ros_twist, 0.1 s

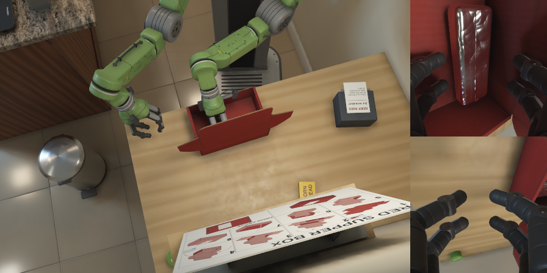R 531 -322 131, 21 34 -92, -36 90 25, 25, tips 18 -21 147, 18 20 146, -18 21 147, -18 -21 146. L 520 -98 62, 56 18 -81, 77 25 59, 76, tips 19 46 147, 18 -45 147, -18 -45 146, -18 45 147. Base. Camera 903 -55 1253, -29 -8 -95, -1 100 -8

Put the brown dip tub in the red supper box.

right_twist: {linear: {x: 0.000, y: 0.000, z: 0.000}, angular: {x: 0.00, y: 0.00, z: 0.00}}
right_gripper: {position: 0.025}
right_thumb: {thumb_x: 0.000, thumb_y: 0.000, thumb_z: 0.000}
right_index: {index_x: 0.000, index_y: 0.000, index_z: 0.000}
right_middle: {middle_x: 0.000, middle_y: 0.000, middle_z: 0.000}
right_ring: {ring_x: 0.000, ring_y: 0.000, ring_z: 0.000}
left_twist: {linear: {x: -0.095, y: -0.030, z: 0.161}, angular: {x: -0.29, y: 1.11, z: -0.03}}
left_gripper: {position: 0.083}
left_thumb: {thumb_x: 0.000, thumb_y: 0.000, thumb_z: 0.000}
left_index: {index_x: 0.000, index_y: 0.015, index_z: 0.001}
left_middle: {middle_x: 0.000, middle_y: 0.000, middle_z: 0.000}
left_ring: {ring_x: 0.000, ring_y: 0.000, ring_z: 0.000}
cmd_vel: {linear: {x: 0.000, y: 0.000}, angular: {z: 0.00}}
